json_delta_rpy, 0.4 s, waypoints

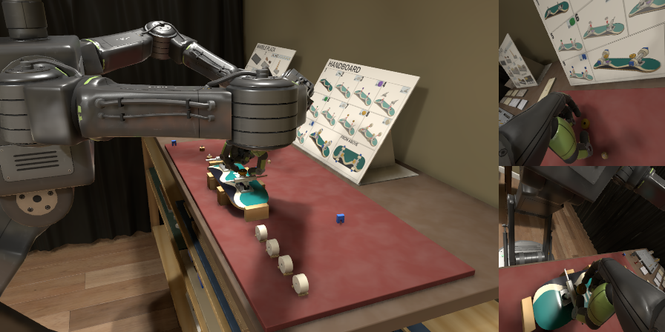R 406 -52 79, -1 0 -100, -67 75 1, 12, tips 17 28 107, 18 66 108, 7 43 74, -10 40 66, -22 39 60. L 585 250 33, 0 -1 -100, -76 -65 0, 16, tips 17 -25 106, 17 -69 108, 6 -43 74, -10 -40 66, -21 -39 60. Base. Camera 136 -851 425, 31 88 -36, 94 -34 -1

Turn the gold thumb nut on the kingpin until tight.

{"right": {"position": {"x": -0.7, "y": 2.9, "z": 0.5}, "rotation": {"roll": -0.2, "pitch": 0.3, "yaw": 25.6}, "grip": 0.07, "thumb": {"thumb_x": 1.0, "thumb_y": 5.0, "thumb_z": 0.0}, "index": {"index_x": 0.0, "index_y": -0.2, "index_z": -0.1}, "middle": {"middle_x": 0.0, "middle_y": -0.1, "middle_z": -0.6}, "ring": {"ring_x": 0.0, "ring_y": -0.1, "ring_z": 0.0}, "little": {"little_x": 0.2, "little_y": 0.0, "little_z": 0.0}}, "left": {"position": {"x": -0.1, "y": 0.5, "z": 0.0}, "thumb": {"thumb_x": -0.1, "thumb_y": 0.2, "thumb_z": 0.0}, "index": {"index_x": -0.5, "index_y": 0.0, "index_z": -0.1}, "middle": {"middle_x": 0.0, "middle_y": -0.1, "middle_z": -0.5}, "little": {"little_x": 0.5, "little_y": 0.0, "little_z": -0.1}}, "base": {"forward": 0.1, "left": 0.0, "turn_left": 0.0}}
